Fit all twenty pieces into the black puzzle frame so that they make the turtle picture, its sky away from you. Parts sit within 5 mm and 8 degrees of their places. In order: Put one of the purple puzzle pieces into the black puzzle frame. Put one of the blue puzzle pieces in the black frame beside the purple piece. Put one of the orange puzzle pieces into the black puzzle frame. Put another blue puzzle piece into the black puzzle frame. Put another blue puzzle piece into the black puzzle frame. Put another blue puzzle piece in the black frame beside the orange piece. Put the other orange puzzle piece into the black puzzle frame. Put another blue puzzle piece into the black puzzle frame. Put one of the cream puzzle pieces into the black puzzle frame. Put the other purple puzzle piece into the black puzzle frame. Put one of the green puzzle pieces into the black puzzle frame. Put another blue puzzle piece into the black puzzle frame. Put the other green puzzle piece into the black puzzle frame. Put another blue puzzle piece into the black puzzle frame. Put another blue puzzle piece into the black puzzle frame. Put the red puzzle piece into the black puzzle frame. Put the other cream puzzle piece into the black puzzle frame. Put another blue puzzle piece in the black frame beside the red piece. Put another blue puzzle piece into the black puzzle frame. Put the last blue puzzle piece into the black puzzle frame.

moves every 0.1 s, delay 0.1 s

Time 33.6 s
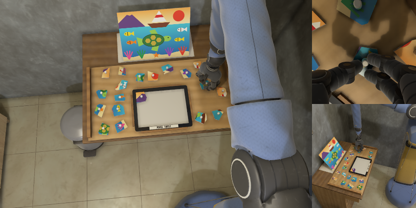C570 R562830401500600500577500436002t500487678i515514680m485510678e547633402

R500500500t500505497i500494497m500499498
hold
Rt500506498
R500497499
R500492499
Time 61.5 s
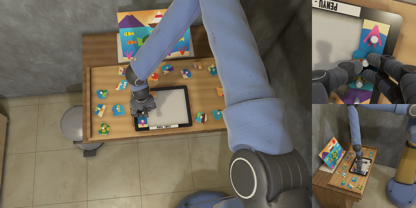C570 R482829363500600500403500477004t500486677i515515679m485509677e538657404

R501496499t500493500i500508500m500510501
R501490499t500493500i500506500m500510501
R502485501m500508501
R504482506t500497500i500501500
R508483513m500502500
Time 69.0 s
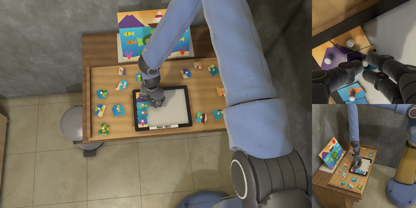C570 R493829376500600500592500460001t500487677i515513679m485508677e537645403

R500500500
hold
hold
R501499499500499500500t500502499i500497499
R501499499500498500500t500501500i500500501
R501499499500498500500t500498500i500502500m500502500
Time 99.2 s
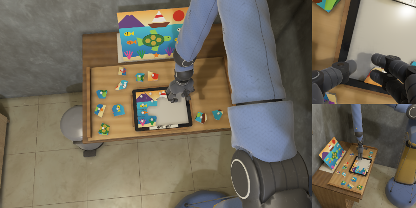C570 R531820376500600500407501464022t500477677i515522678m485521678e544627400

R544499465500482501500
R539499468500483500500
R532500473500486500500
R523506481499490500500
R515510488499494500500
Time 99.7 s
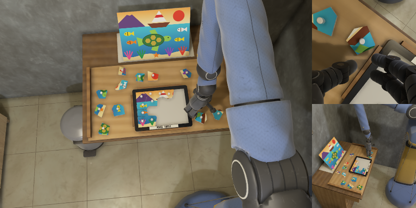C570 R551821361500600501422500438022t500477677i515522678m485522678e542632401

R507508494
hold
hold
hold
R501505498t500506499i500495500m500495500
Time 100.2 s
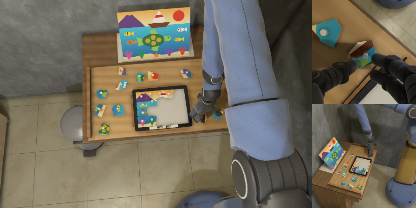C570 R553824359500600500424500435022t500477677i515522678m485522678e542635402

R502511497
R502513498t500506500m500495500
R501511498t500505500i500495500m500495500
R501507498t500504500i500495500m500495500
Rt500505500i500495500m500495500
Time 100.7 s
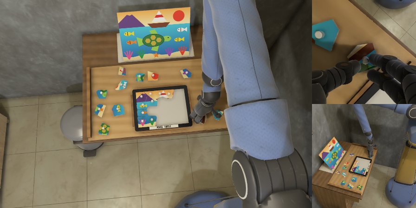C570 R554830358500600499424500435009t500485677i515516678m485515678e542642403

Rt500505500i500498500m500495500
R500499499t500499500i500500499m500495500
Rm500495500
Rt500504498i500495498m500499499
Rt500506498i500495499m500500499
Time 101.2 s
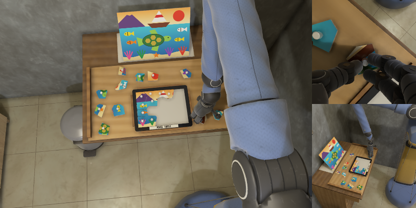C570 R554830358500600500424500435004t500485677i515515678m485508678e542642403

hold
R501498499
R501493499
R500487500501499500500
R495481501501493500500t500502500
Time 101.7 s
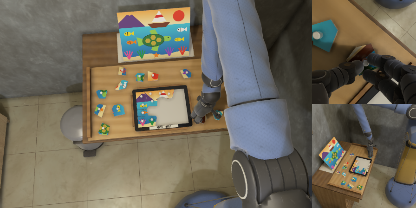C570 R554828358500600500424500435001t500488676i515515678m485509677e542640403

R488479503500486500500
R476483507500475500500e504478497
R465490512500464500500t500503499
R458495514500457500500
R456498515500454500500
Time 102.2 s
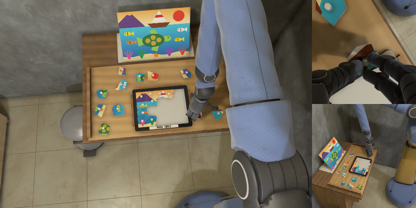C570 R542821362500600500457500410002t500487677i515514678m485509677e543630401

R455499515500454500500
R456499515501455500500t500504498
R456498514501454500500
R458498514501455501500
R463498513501460501500
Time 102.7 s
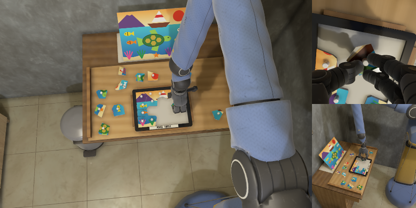C570 R519821370500600500538500408001t500488677i515514679m485509677e541631401

R469499510501467500500i500495498
R478502507500477500500
R487505504500486500500
R495510501500493501500
R500512499t500503499
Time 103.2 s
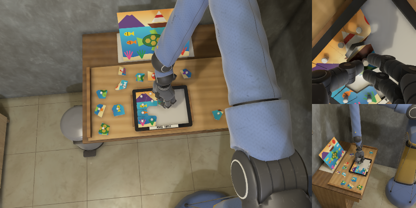C570 R506823375500600500575500434001t500488676i515514678m485509677e539635402

R501508499t500502499
hold
hold
R502498499t500503499i500496499
hold
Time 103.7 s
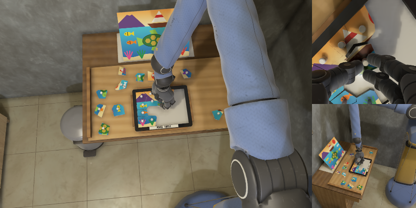C570 R506826375500600500575500434002t500487677i515514678m485509677e539637402

R502500499
R502501499
R502503499
R501503499
R501503499
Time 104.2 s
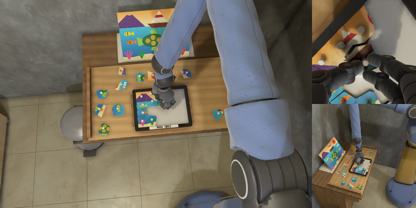C570 R506827375500600500575500434001t500488677i515514679m485509677e539639402

R500502501
R500502502
R499501503
R499500502
R500500501
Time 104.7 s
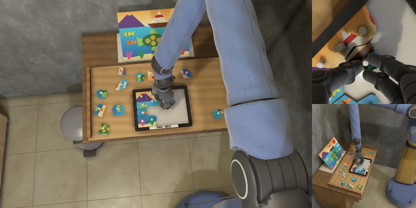C570 R505829376500600500575500434002t500488677i515514679m485509677e539640402

hold
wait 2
R501499499500499500500t500501499i500498499
R501499499500498500500t500501500i500499500
Rt500498500i500502500m500502500
Rt500497500i500503500m500503500
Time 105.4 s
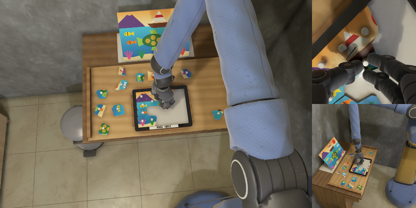C570 R505829376500600500576500436002t500487677i515515679m485509677e538640402

R501498499t500496500i500504500m500505500
R501496499t500492500i500507500m500509501
R501490499t500492500m500510501
R500485500500498500500i500503500
R495483506500493500500i500501499
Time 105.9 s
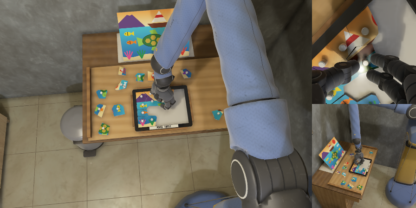C570 R505827376500600500577500436019t500478677i515522679m485519678e539637402

R488484514500485500500m500502500
R477487529501472500500
R468492541501461500500
R462496546500456500500
R462498546500456500500
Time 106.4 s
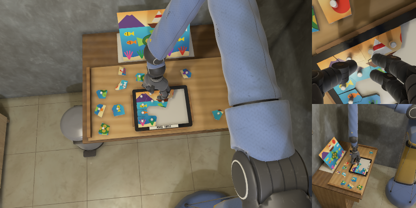C570 R494821390500600500597500476023t500477677i515522678m485522678e538634401

R465498542500459500500e498519503
R470498537501463501500
R478502526501473501500
R487508516501483501500
R494508507501491501500
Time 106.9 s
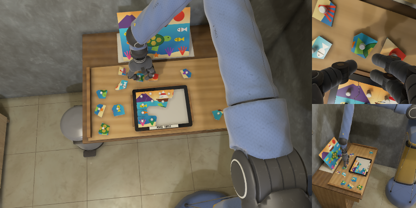C570 R479822409500600499593500538023t500477677i515522678m485522678e536642402

hold
R501499500
hold
Rt500503500i500498500m500497500
R501503500t500505500i500496500m500495500
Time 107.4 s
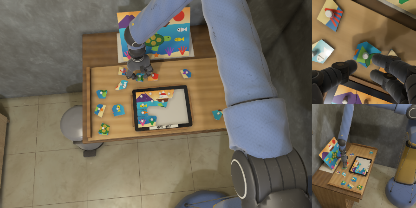C570 R477824410500600500590500543022t500477677i515522678m485521678e536643402

R500509502t500505500i500496500m500495500
R500512502t500505500i500496500m500495500
R500512502t500505500i500496500m500495500
R501508499t500505500i500496500m500495500
R501502499t500505500i500496500m500495500
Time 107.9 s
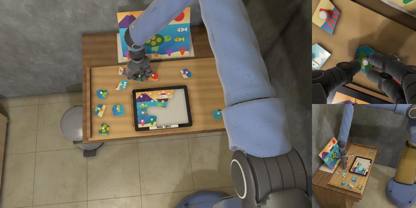C570 R477830411500600500590500543007t500485677i515516678m485514678e535649403

Rt500505500i500496500m500495500
Rt500500499i500501500m500495500
Rt500502499i500498499m500499499
Rt500504498i500496498m500499498
Rt500504499m500500499
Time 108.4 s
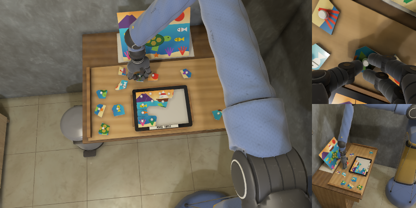C570 R477830411500600500590500543002t500488676i515515678m485509677e536649403

Rm500499500
hold
R501493499
R502487499i500495499
R503481493
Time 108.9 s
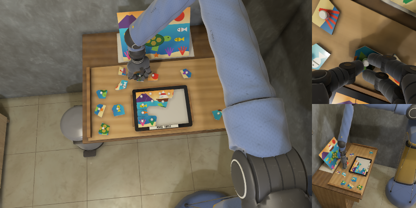C570 R477828411500600500591500543001t500488676i515515678m485508677e536647403

R506479485
R511482471
R515488458
R518494448499499499500
R519496446
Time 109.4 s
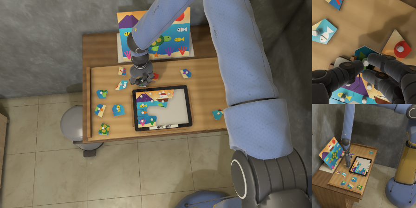C570 R482821395500600501590500543001t500488677i515515678m485508677e536638402

R520499444500499500500
R520499444500499500500
R518499450499499500500
R515499457499499500500
R511501469
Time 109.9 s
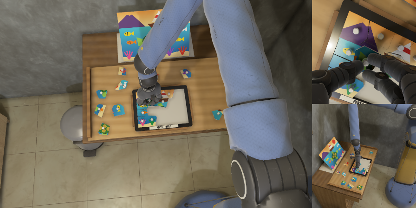C570 R491821369500600500589500545001t500488677i515515678m485508677e536639402

R507505480
R503509490
R502512496
R501509499
hold
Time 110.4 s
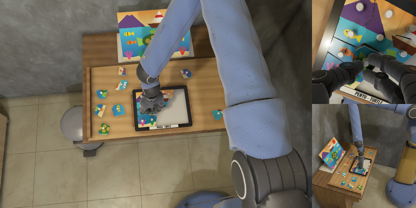C570 R493826364500600500589500545001t500488677i515515678m485508677e536645402

hold
hold
hold
R501500500500501500500
R501501500500503500500
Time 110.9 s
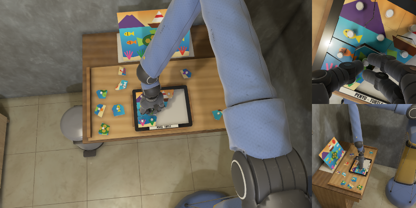C570 R493826364500600500590500544001t500488677i515515678m485508677e536646402

R501503499
R500503499
R500503499
R500502500
R500501500
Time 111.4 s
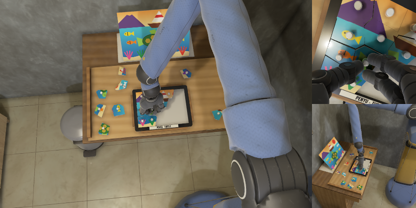C570 R493828364500600500591500542001t500488677i515515678m485508677e535648403

R499500500
R499500499
R500501499
hold
hold
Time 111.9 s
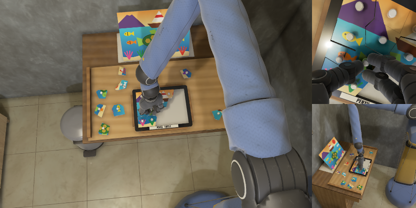C570 R492829364500600500591500542001t500488677i515515678m485508677e535649403

hold
R502499499500499500500t500501500i500498499
R502499499500498500500t500501500i500499500
Rt500498500i500502500m500502500
Rt500497500i500503500m500503500
R501498499t500496500i500504500m500505500
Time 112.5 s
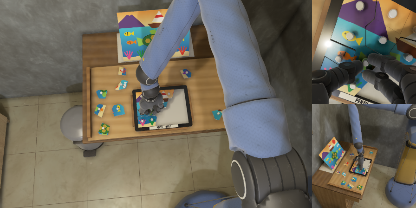C570 R492829364500600500590500544004t500487677i515516678m485509677e535649403

R501495499t500491500i500508500m500510500
R501490499t500490500m500511501
R499485499t500493500i500503500
R493483500500497500500t500498500
R483484500500493500500m500502500
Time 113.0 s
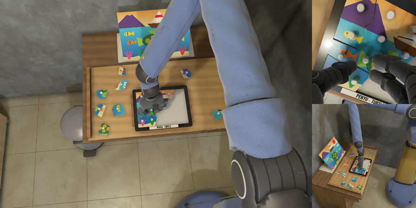C570 R491824364500600500589500545023t500476677i515523678m485520678e535645402

R468488500500487500500i500499500
R454492501500482500500
R446496501501478500500
R442498501501477500500
R441498501501477500500
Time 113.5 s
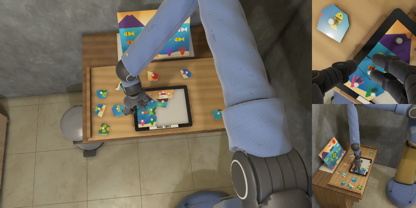C570 R468821365500600500570500571022t500477677i515522678m485521678e534656403

R441498501500477500500
R443498500501478501500
R444499500501478501500
R450499500501480500500
R457499500501483500500
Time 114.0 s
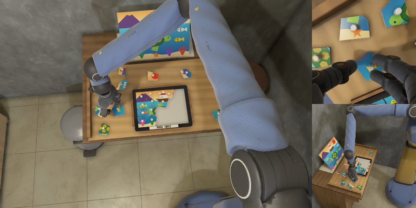C570 R438821366500600499537501593022t500477677i515522678m485521678e527683400

R471505500501489501500
R483509500501493501500
R494507499
R498501499
R501499499
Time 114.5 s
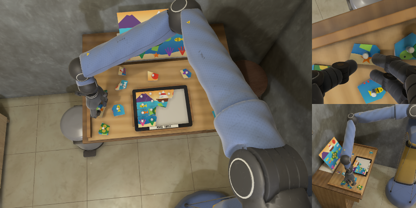C570 R429824366500600500526500597022t500477677i515522678m485521678e523692396

hold
hold
hold
R499504500t500506500i500494500m500495500
R498510501
R499512500t500506500i500494500
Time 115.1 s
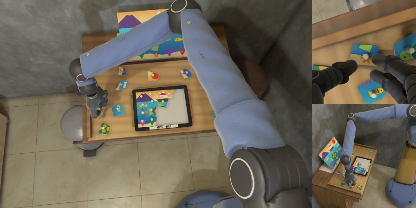C570 R429826366500600500526500597017t500480677i515520678m485519678e522694396

R500511500t500506500i500494500m500495500
R501506500t500506500i500494500m500495500
R501501499t500506500i500494500m500495500
Rt500500499i500499499m500495500
R501499499m500495500
